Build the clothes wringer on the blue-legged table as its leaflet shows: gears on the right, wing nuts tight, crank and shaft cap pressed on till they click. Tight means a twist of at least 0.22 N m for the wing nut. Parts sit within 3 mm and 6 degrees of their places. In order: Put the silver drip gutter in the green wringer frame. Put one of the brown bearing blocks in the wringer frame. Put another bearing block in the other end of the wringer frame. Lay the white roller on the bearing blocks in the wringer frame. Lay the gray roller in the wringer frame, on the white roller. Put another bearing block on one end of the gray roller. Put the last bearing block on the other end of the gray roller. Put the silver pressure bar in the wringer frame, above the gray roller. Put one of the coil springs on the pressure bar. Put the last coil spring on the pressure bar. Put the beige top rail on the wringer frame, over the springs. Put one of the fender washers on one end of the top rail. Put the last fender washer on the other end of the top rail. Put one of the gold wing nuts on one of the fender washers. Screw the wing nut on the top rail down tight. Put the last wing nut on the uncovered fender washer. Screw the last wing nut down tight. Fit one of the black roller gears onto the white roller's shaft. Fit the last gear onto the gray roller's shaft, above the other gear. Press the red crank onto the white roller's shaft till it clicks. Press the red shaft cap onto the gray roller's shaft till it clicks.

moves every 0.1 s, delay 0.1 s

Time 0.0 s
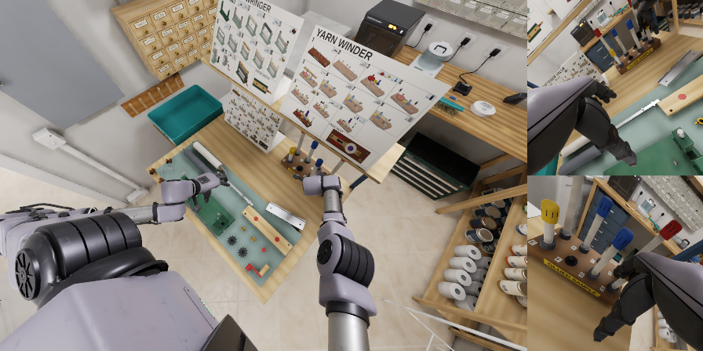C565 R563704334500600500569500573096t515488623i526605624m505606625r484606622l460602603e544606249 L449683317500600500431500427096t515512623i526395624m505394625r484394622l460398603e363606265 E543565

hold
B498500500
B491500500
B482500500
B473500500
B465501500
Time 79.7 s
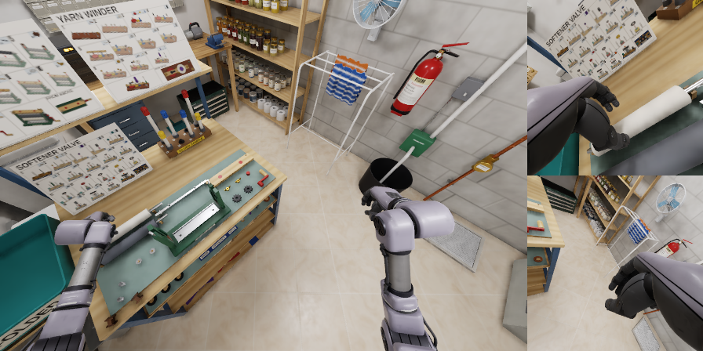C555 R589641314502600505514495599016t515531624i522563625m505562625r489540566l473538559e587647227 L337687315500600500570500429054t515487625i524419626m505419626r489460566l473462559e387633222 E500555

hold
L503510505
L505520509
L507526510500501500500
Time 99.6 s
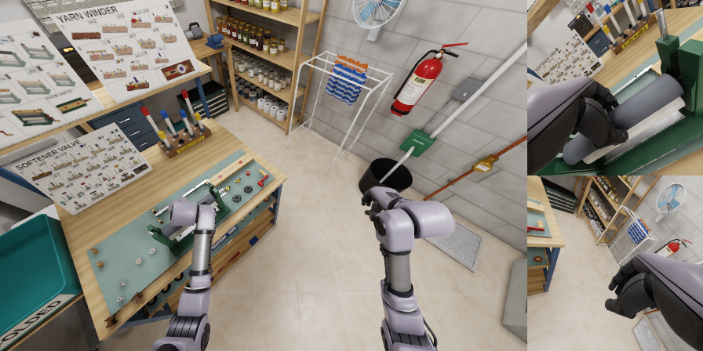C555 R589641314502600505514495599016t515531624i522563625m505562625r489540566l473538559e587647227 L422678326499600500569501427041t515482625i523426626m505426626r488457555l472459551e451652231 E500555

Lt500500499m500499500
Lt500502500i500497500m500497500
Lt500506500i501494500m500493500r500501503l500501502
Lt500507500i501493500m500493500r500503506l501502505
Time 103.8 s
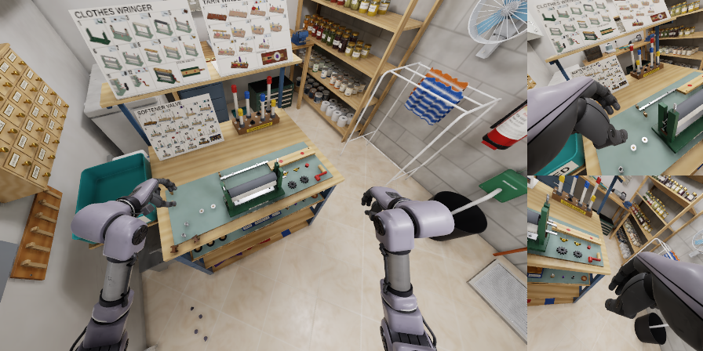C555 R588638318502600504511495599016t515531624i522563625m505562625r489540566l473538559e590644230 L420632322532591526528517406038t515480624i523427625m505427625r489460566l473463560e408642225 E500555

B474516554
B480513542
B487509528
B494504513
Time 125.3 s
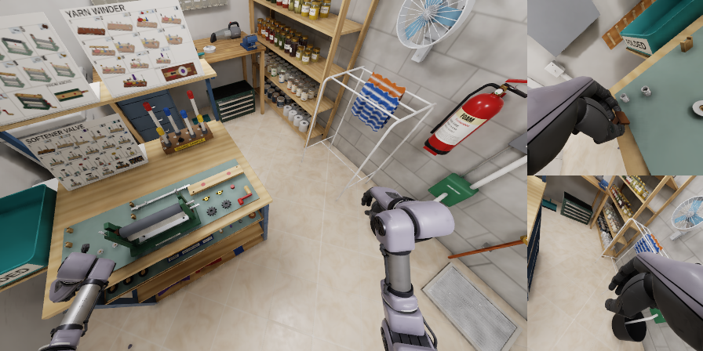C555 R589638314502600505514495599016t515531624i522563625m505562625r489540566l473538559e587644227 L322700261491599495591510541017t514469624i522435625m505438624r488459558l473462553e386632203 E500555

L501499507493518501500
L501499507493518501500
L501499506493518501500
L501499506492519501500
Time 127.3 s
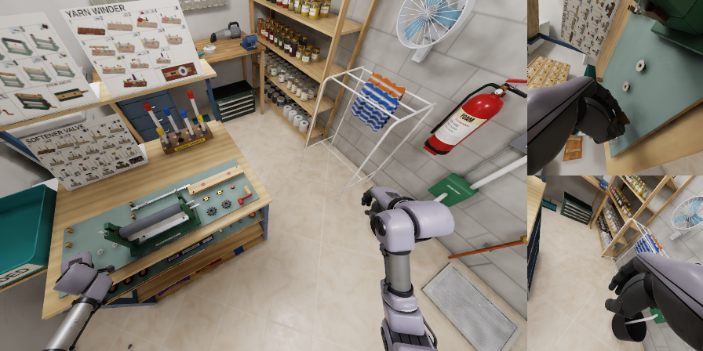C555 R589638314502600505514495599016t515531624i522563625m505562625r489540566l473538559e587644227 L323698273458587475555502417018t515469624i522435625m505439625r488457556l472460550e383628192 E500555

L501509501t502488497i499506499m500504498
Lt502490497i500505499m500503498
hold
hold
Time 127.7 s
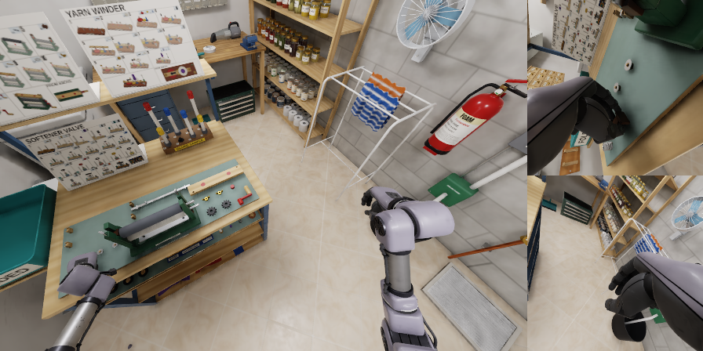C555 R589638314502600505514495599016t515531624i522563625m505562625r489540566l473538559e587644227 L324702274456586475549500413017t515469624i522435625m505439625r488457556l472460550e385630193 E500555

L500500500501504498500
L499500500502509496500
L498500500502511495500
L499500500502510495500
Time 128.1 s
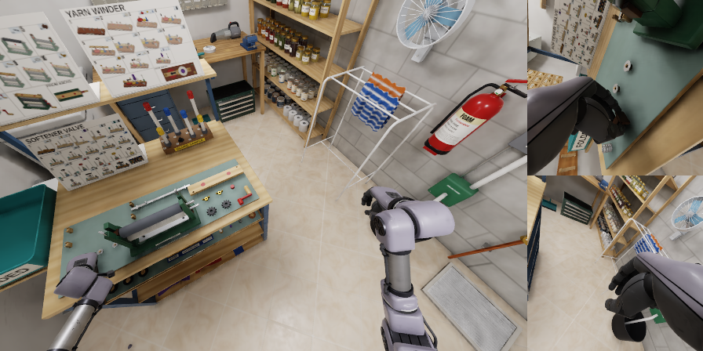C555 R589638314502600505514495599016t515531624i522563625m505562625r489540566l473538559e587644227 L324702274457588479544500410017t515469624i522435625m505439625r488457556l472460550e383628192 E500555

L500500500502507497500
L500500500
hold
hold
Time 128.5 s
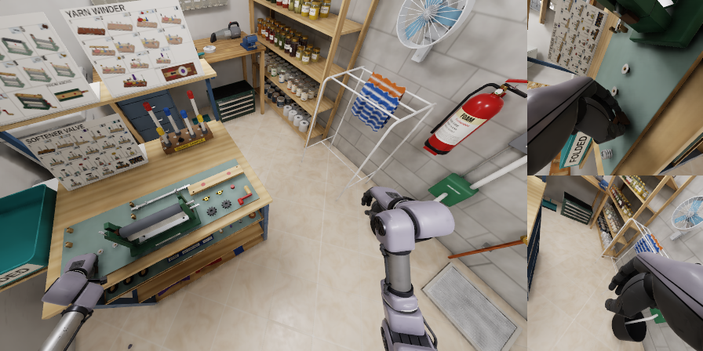C555 R589638314502600505514495599016t515531624i522563625m505562625r489540566l473538559e587644227 L323702274459590485534500406017t515469624i522435625m505439625r488457556l472460550e380625190 E500555

Lt501493498i500504499m500502500
Lt500497500i500501500m500501500
Lt500501500i500499500m500499500
hold
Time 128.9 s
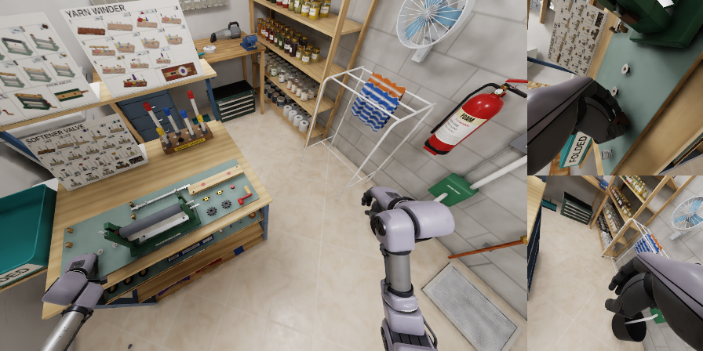C555 R589638314502600505514495599016t515531624i522563625m505562625r489540566l473538559e587644227 L323702274459590485534501406018t515470624i522435625m505439625r488457556l472460550e380625190 E500555

Lt500501500i500499500m500499500
Lt500501500i500499500m500498500
Lt500503500i500497500m500497500
Lt500507500i501493500m500492500r500502504l500502504
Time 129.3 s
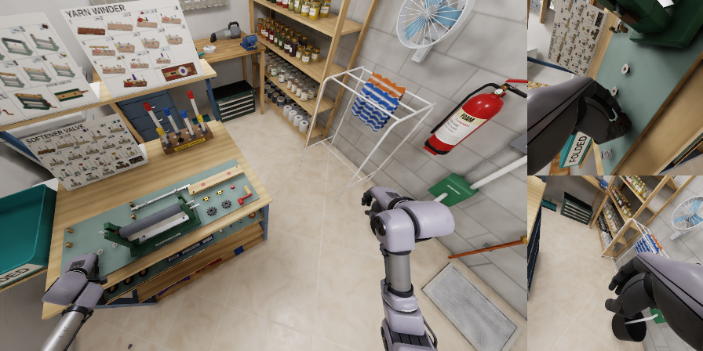C555 R589638314502600505514495599016t515531624i522563625m505562625r489540566l473538559e587644227 L323702274459590485534501406020t515471624i522433625m505437625r488457556l472460550e380625190 E500555

Lt500508500i501493500m500491500r500503506l501503505
Li500496500r500503507l500502506
Lr500501506l500500505
hold
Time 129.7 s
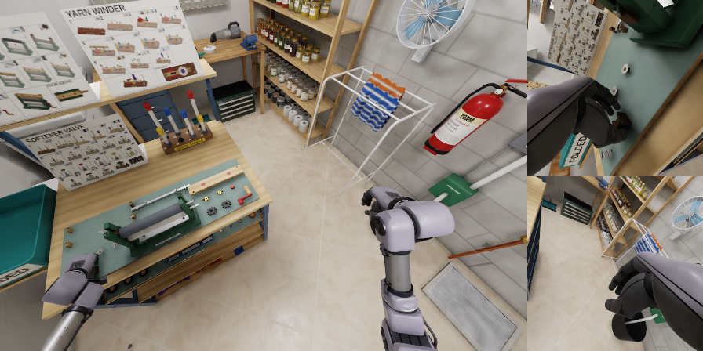C555 R589638314502600505514495599016t515531624i522563625m505562625r489540566l473538559e587644227 L323702274459590485534501406036t515478624i523426625m505428625r489460562l473463556e380625190 E500555

L500498500l500500502
L500488500r500500501
L500478500500499499500
L500477499503494498500
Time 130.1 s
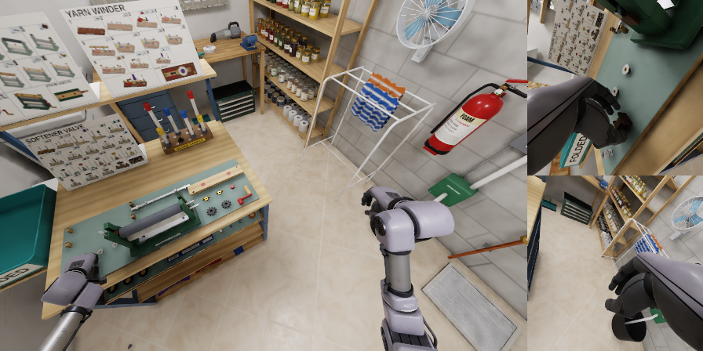C555 R589638314502600505514495599016t515531624i522563625m505562625r489540566l473538559e587644227 L324701274459590485535500406038t515479624i523426625m505427625r489460565l473462559e379624189 E500555

L500484498507489497500
L501492497509486497500
L501496497510485497500
L502499497510484496500
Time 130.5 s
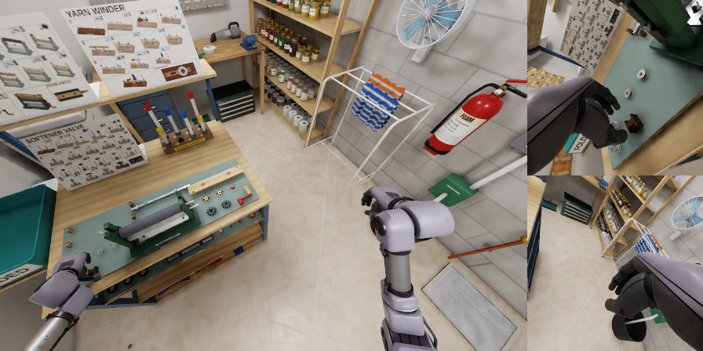C555 R589638314502600505514495599016t515531624i522563625m505562625r489540566l473538559e587644227 L324693273464592488547506412038t515479624i523426625m505427625r489460566l473462559e374616186 E500555

L501499497510484496500
L501499497510484496500
L501499497510484497500
L501499497510484496500
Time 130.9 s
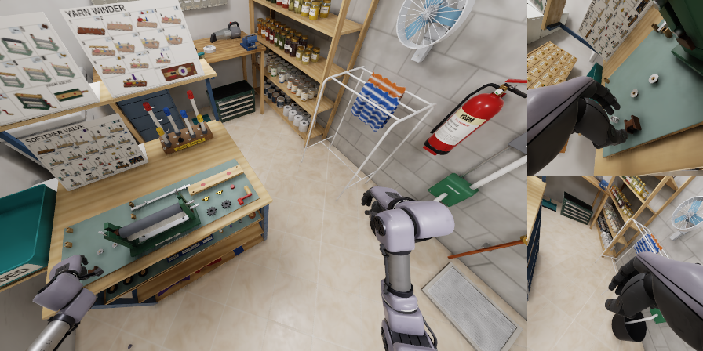C555 R589638314502600505514495599016t515531624i522563625m505562625r489540566l473538559e587644227 L324693272471596494566515427038t515479624i523426625m505427625r489460566l473462559e374616185 E500555

L501499497510484496500
L501499496510484497500
L502500496510484497500
L502500497509485496500
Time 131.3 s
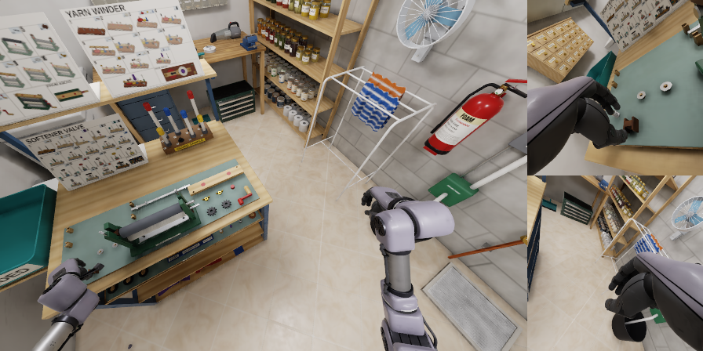C555 R589638314502600505514495599016t515531624i522563625m505562625r489540566l473538559e587644227 L325692271477597502582521447038t515479624i523426625m505427625r489460566l473462559e375617184 E500555

L501499497510484496500
L501499497510484497500
L502499496510484497500
L502499496509485496500
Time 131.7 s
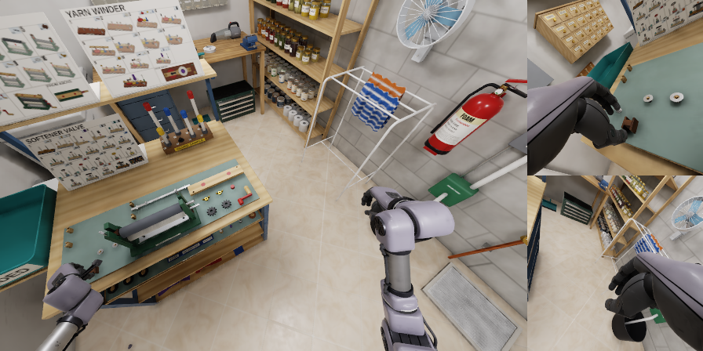C555 R589638314502600505514495599016t515531624i522563625m505562625r489540566l473538559e587644227 L326692270481597512593522471038t515479624i523426625m505427625r489460566l473462559e377619183 E500555

L501499496509484496500
L501500497510484496500
L502500497510484496500
L502499496510484497500
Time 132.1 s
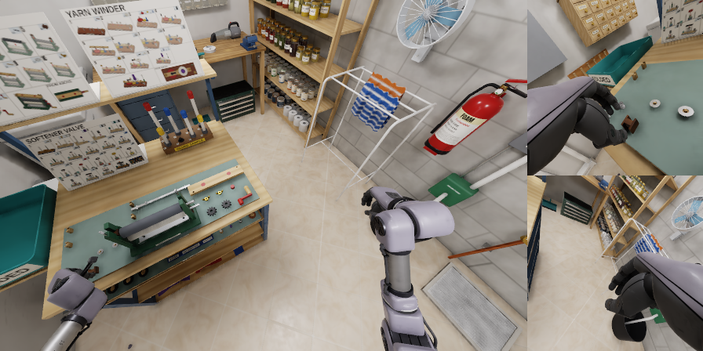C555 R589638314502600505514495599016t515531624i522563625m505562625r489540566l473538559e587644227 L327692269482596521598519496038t515479624i523426625m505427625r489460566l473462559e378620183 E500555

L502499497510484497500
L502500497510484496500
L502499497510484496500
L502499496509484497500
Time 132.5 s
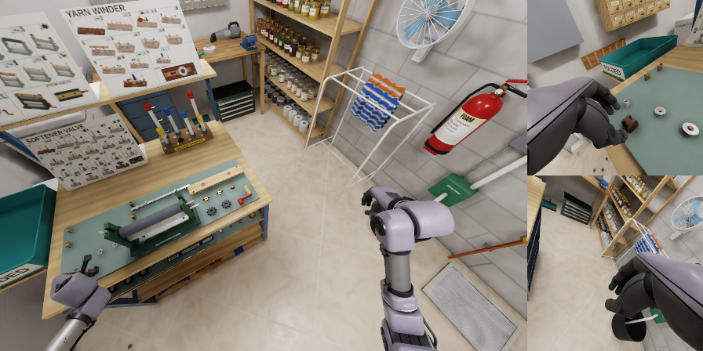C555 R589638314502600505514495599016t515531624i522563625m505562625r489540566l473538559e587644227 L327691268481593531597512521038t515479624i523426625m505427625r489460566l473462559e379621183 E500555

L502500496509485497500
L502500497509486496500
L502500498508488497500
L501500499504492498500
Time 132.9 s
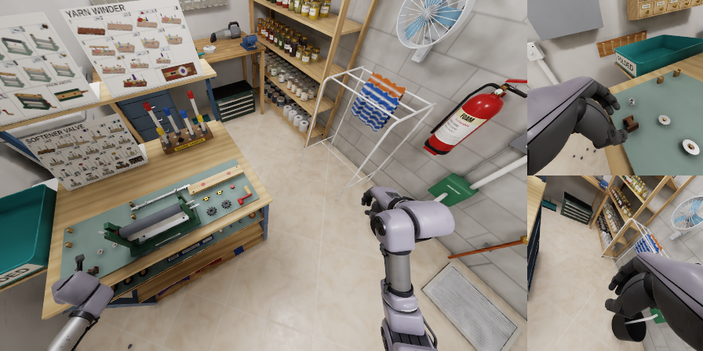C555 R589638314502600505514495599016t515531624i522563625m505562625r489540566l473538559e587644227 L328691267478589539590503543038t515479624i523426625m505427625r489460566l473462559e379622183 E500555

hold
L500499500
hold
L499501501
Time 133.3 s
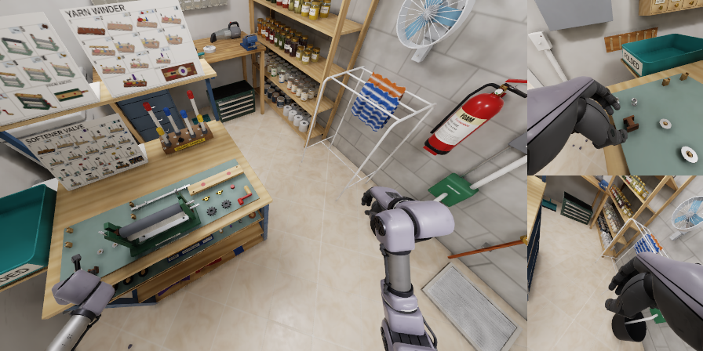C555 R589638314502600505514495599016t515531624i522563625m505562625r489540566l473538559e587644227 L328691267477588541587500549038t515479624i523426625m505427625r489460566l473462559e379622184 E500555

L493506506
L488512512500499500500
L487517514
L490520511
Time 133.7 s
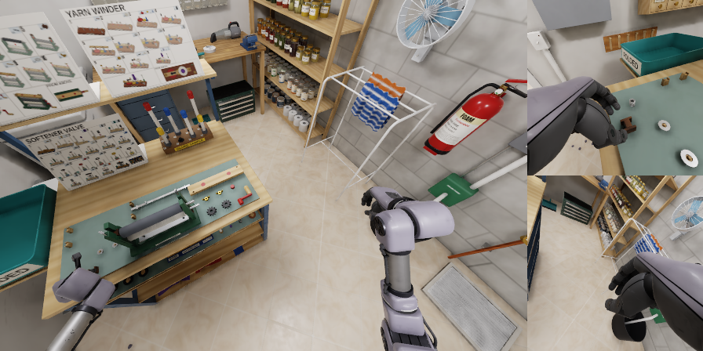C555 R589638314502600505514495599016t515531624i522563625m505562625r489540566l473538559e587644227 L326693269477588541587500550038t515479624i523426625m505427625r489460566l473462559e382626187 E500555

L495520505
L499518502
L500512500
hold
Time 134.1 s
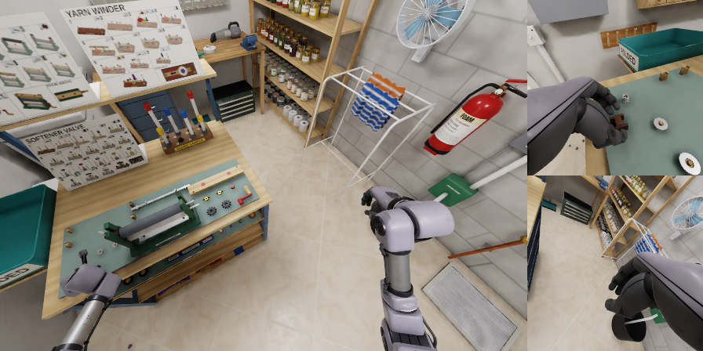C555 R589638314502600505514495599016t515531624i522563625m505562625r489540566l473538559e587644227 L323701272477589540587500550038t515479624i523426625m505427625r489460566l473462559e388633194 E500555

hold
hold
Lt500498500i500502500m500501500
Lt500495500i500505500m500504500
Li500505500
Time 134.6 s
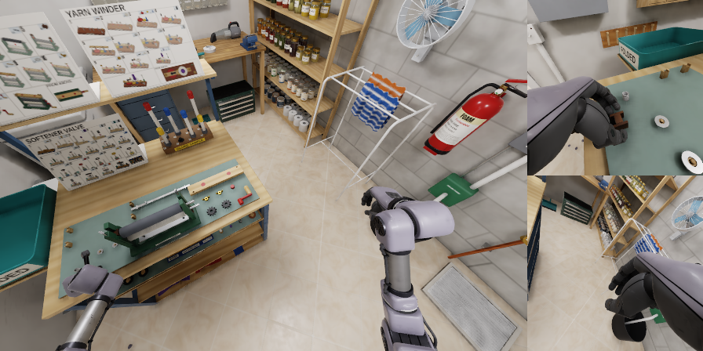C555 R589638314502600505514495599016t515531624i522563625m505562625r489540566l473538559e587644227 L323702272477588540587500550037t515479624i523427625m505427625r489460566l473462559e388634194 E500555

Lt500495500i500505500m500504500
Lt500496500i500505500m500504500
Lt500496500i499505500m500504500
Lt501500500i500501500m500504500
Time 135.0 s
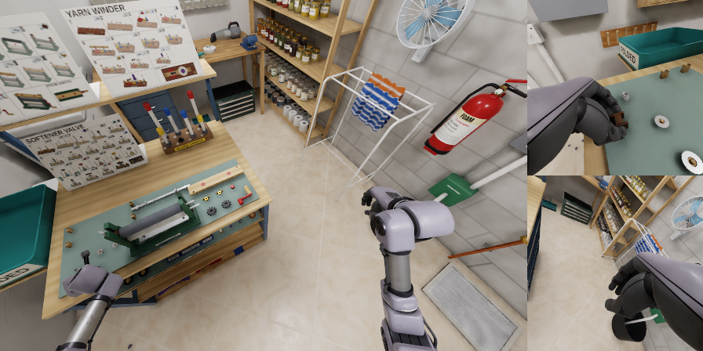C555 R589638314502600505514495599016t515531624i522563625m505562625r489540566l473538559e587644227 L323702272477588540587500550026t515473624i522433626m505432625r489460566l473462559e388634194 E500555

Lt501496499i500502499m500501500
Lt501490497i500505498m500502498r500499498l500500498
Lt501484496i499507498m500504498r500500497
L500498500m500505498r500500497l500500497
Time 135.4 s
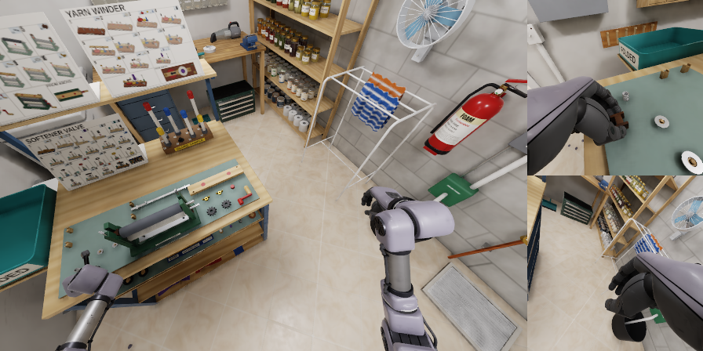C555 R589638314502600505514495599016t515531624i522563625m505562625r489540566l473538559e587644227 L323702272477588540587500550024t515473624i522434625m505434625r489460565l473462559e388634194 E500555

L500486500i499508498m500506498r500500497
L503473501r500500497l500500498
L516466504500500501500r500500497l500500498
L532468508
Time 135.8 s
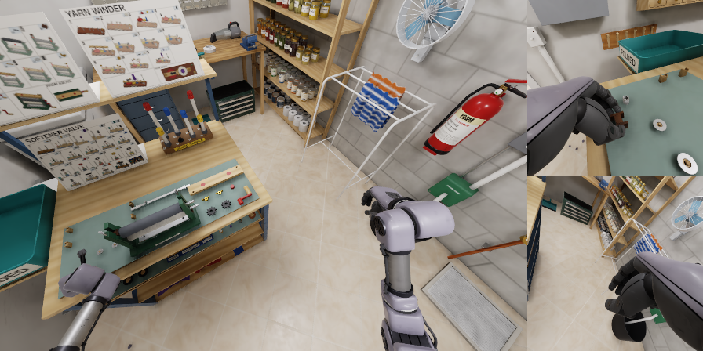C555 R589638314502600505514495599016t515531624i522563625m505562625r489540566l473538559e587644227 L324697272476588541587500550023t515471624i522434625m505434625r489460561l473462556e385630192 E500555

L544472510r500499497l500499498
L549473510
L550475511
L550476514500499499500r500499499l500499498
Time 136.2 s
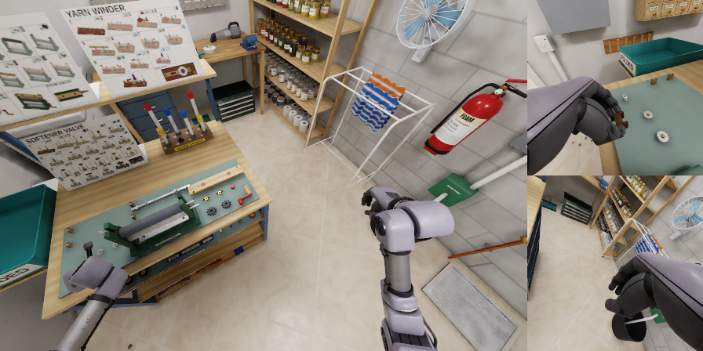C555 R589638314502600505514495599016t515531624i522563625m505562625r489540566l473538559e587644227 L340684275476588541587501550023t515471624i522434625m505434625r488459558l473462553e385630188 E500555

L549476520
L546477524
L544478528r500499499l500499499
L543477530
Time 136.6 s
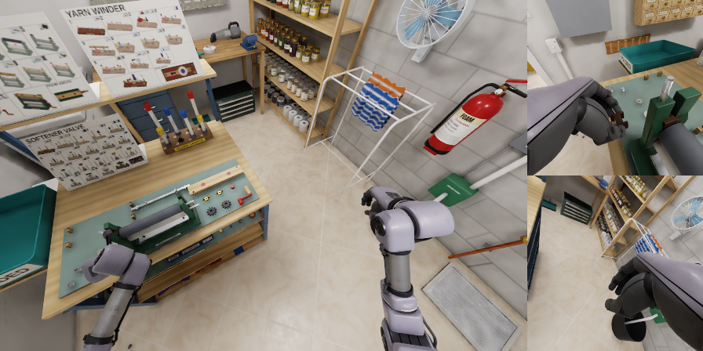C555 R589638314503600505514495599016t515531624i522563625m505562625r489540566l473538559e587644227 L359674283476588541586500551023t515471624i522434625m505434625r488458557l472461551e398641195 E500555

L542476533501501501500
L540476533
L538475532
L537474533500500501500
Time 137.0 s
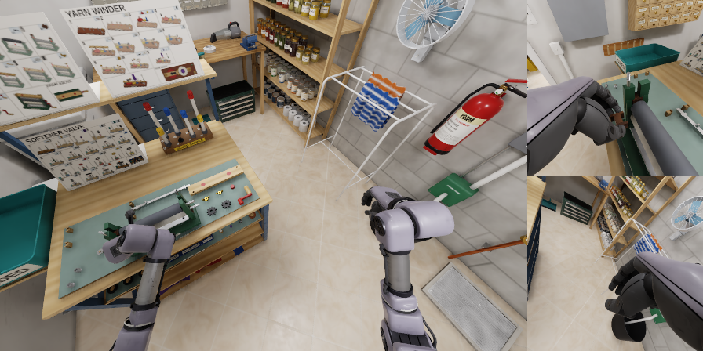C555 R589638314503600505514495599016t515531624i522563625m505562625r489540566l473538559e587644227 L377664296476588541587500550023t515471624i522434625m505434625r488457556l472460551e420650212 E500555

L537473534
L537474533
L536476534500501501500
L536478537
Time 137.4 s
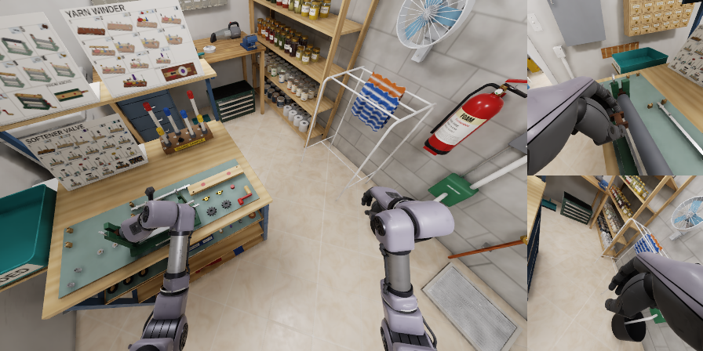C555 R589638314503600505514495599016t515531624i522563625m505562625r489540566l473538559e586644227 L393653309475588541587501550023t515471624i522434625m505434625r488457556l472460551e439649231 E500555

L535482540500501499500
L532487541
L527500537500501498500
L521514529
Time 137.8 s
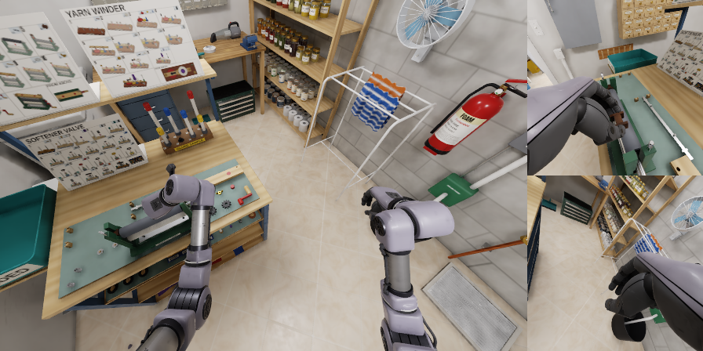C555 R589638314503600505514495599016t515531624i522563625m505562625r489540566l473538559e587644227 L407645326475588541587502549023t515471624i522434625m505434625r488457556l472460551e452641247 E500555

L511523516
L503524505
L500516500
hold
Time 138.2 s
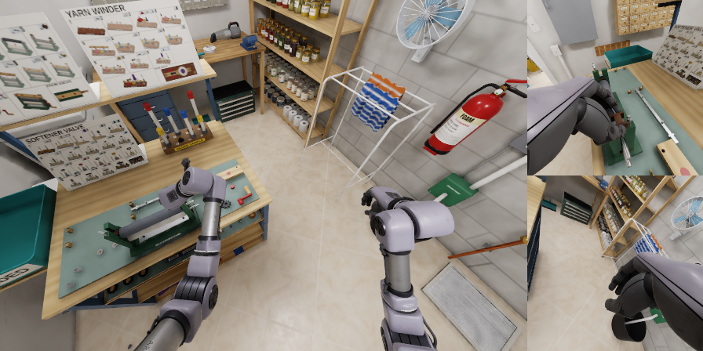C555 R589638314502600505514495599016t515531624i522563625m505562625r489540566l473538559e587644227 L413652334477588541587501548023t515471624i522434625m505434625r488457556l472460551e456638251 E500555

L500501500
hold
hold
hold
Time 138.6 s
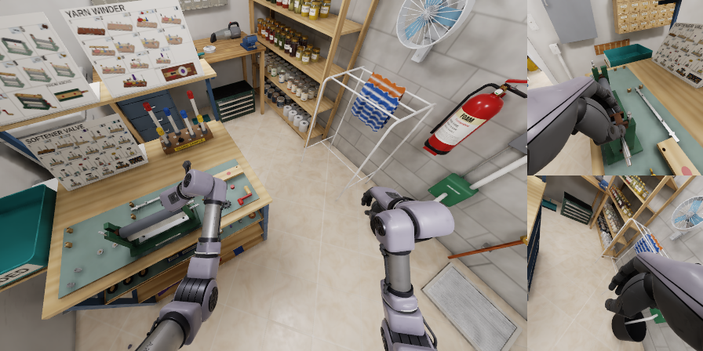C555 R589638314502600505514495599016t515531624i522563625m505562625r489540566l473538559e587644227 L413654334477588541588500548023t515471624i522434625m505434625r488457556l472460551e456638250 E500555

L500501501
L500502501499500500500
L500504501
L500505500
L500506500
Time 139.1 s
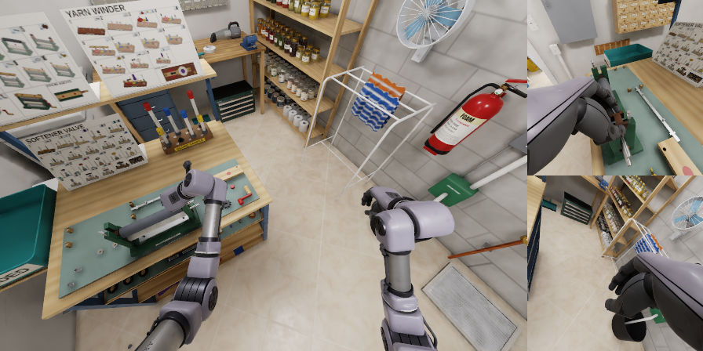C555 R589638314502600505514495599016t515531624i522563625m505562625r489540566l473538559e587644227 L413655334477589540588501548023t515471624i522434625m505434625r488457556l472460551e455638250 E500555

L500507500
hold
hold
hold
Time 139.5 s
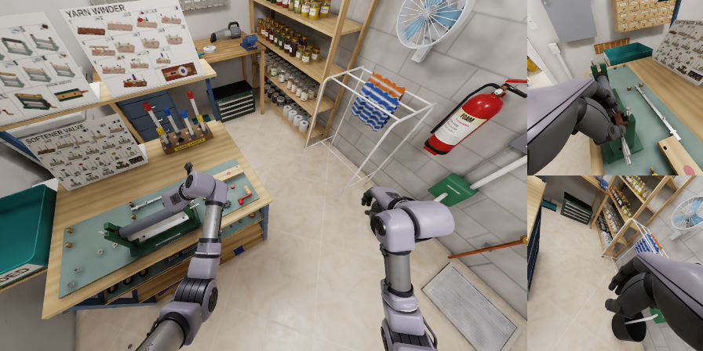C555 R589638314502600505514495599016t515531624i522563625m505562625r489540566l473538559e587644227 L413657334477589540588501548023t515472624i522434625m505434625r488457556l472460551e455639250 E500555

L500511499
L500522499
L500525499
L499519500
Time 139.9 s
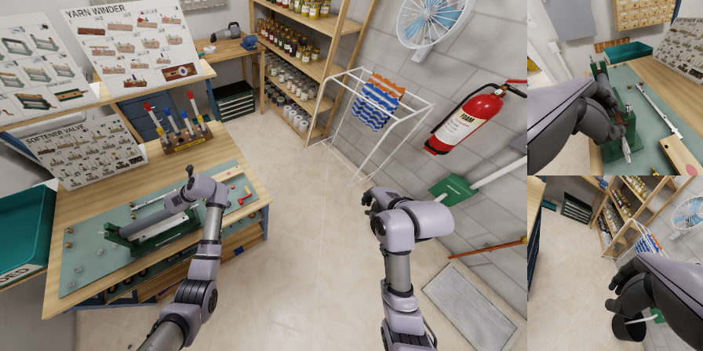C555 R589638314502600505514495599016t515531624i522563625m505562625r489540566l473538559e587644227 L413662334477589540588501548023t515472624i522434625m505434625r488457556l472460551e455639249 E500555

L499511500
hold
hold
hold
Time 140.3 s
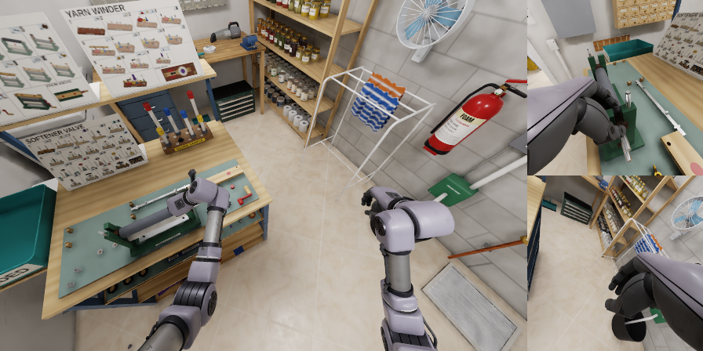C555 R589638314502600505514495599016t515531624i522563625m505562625r489540566l473538559e587644227 L413667334477589540588501548023t515472624i522435625m505434625r488457556l472460551e455640248 E500555

Lt500493498i500504499m500502499
Lt500499500i500500501m500501500
Lt500501500i500499500m500499500
hold
Lt500500499i500499500m500498500
Lt500501500i500498500
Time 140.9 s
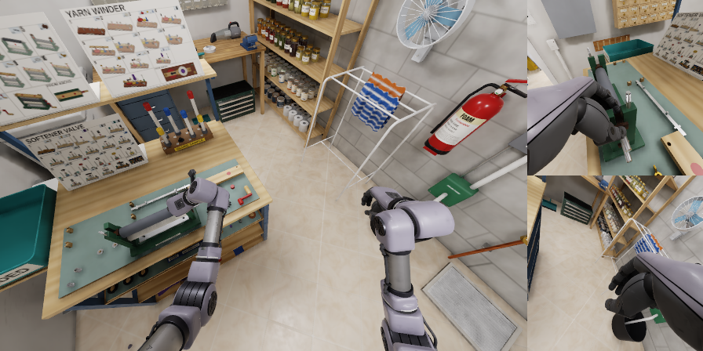C555 R589638314502600505514495599016t515531624i522563625m505562625r489540566l473538559e587644227 L413667334477589540588501548026t515474625i522433625m505433625r488457556l472460551e455640248 E500555

Lt500503500i500496500m500497500
Lm500498500
Lr500500501l500500501
Lr500501505l500501504
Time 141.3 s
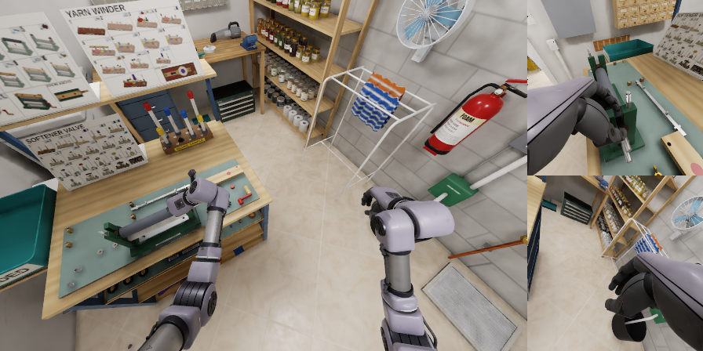C555 R589638314502600505514495599016t515531624i522563625m505562625r489540566l473538559e587644227 L413667334477589540588501548032t515477624i523430625m505430625r488457556l472460551e455640248 E500555

L502493497m500499500r500503506l500501504
L505481492r500502507l500501505
L506471489499503501500t500496500i500503500m500503501r500501506l500502506
L504468492498508501500t501495499m500501500l500501504
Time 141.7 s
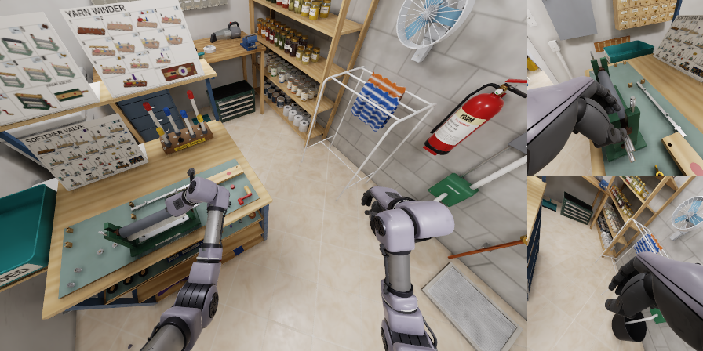C555 R589638314502600505514495599016t515531624i522563625m505562625r489540566l473538559e587644227 L414662332477589541588501548033t515477624i523429625m505430625r489460563l473461556e456640247 E500555

L501471497496512502500t500499500i500502500l500501502
L497476502495516502500t500499500i500501500m500501500
L495480506494519502500t500495499i500503499m500504499r500500499l500500499
L494481507494519502500t500500501i500501500m500501500r500501500l500500501
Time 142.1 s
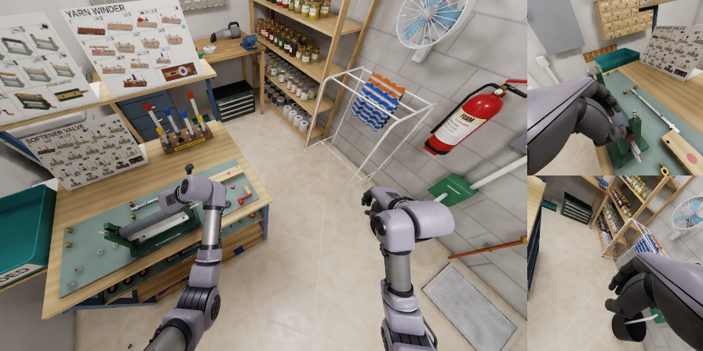C555 R589638314502600505514495599016t515531624i522563625m505562625r489540566l473538559e587644227 L414650331483590539595505530027t515474624i522432625m505432625r489460566l473462559e457641246 E500555

L494481507495519503500t500501500r500500501l500500501
L493481507495519503500m500499501r500500501
L494482507495519502500
L494482508495519502500
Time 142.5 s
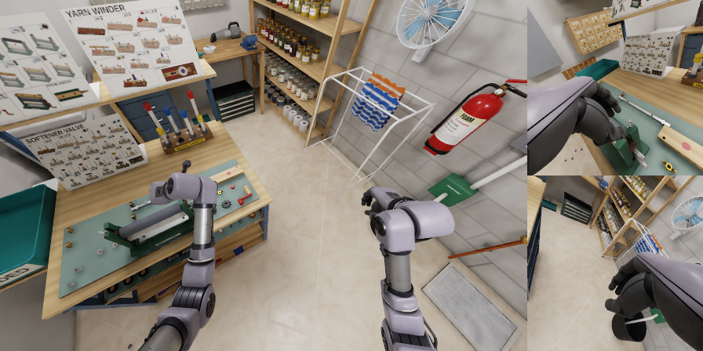C555 R589638314502600505514495599016t515531624i522563625m505562625r489540566l473538559e587644227 L412643334490593535599510502026t515474624i522433625m505432625r489460567l473462560e454641247 E500555

L494482508495519502500
L494482507494519502500
L495483506495518502500
L495484506496516502500
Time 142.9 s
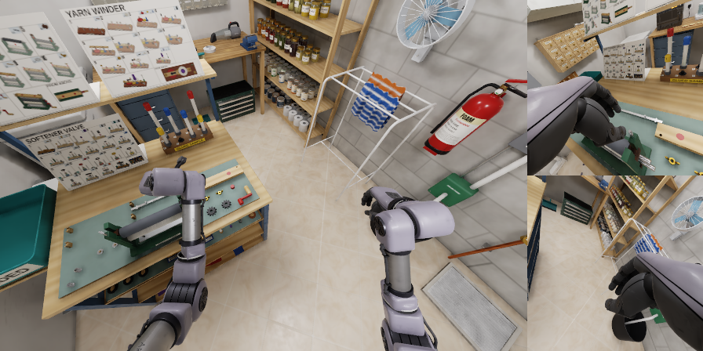C555 R589638314502600505514495599016t515531624i522563625m505562625r489540566l473538559e587644227 L410635337496595530596512474026t515474624i522433625m505433625r489460567l473462560e448640249 E500555

L497490504497511501500
L498495502
L500499500499501500500
hold
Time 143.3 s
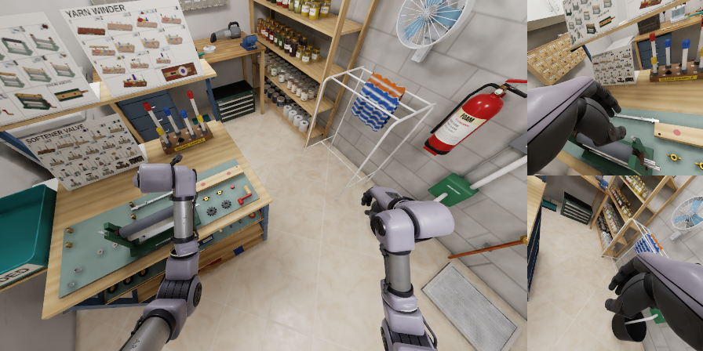C555 R589638314502600505514495599016t515531624i522563625m505562625r489540566l473538559e587644227 L409632338499596527591512461026t515474624i522433625m505433625r489460567l473462560e444638252 E500555

hold
B504500504
B515499514
B530499528
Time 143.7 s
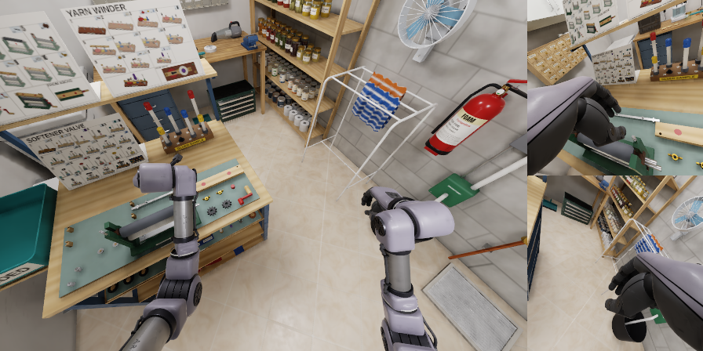C555 R588638314502600504514495599016t515531624i522563625m505562625r489540566l473538559e587644227 L408632338498597526591512461026t515474624i522433625m505433625r489460567l473462560e444638252 E500555

B544498541
B555498551
B559498555
B557498553
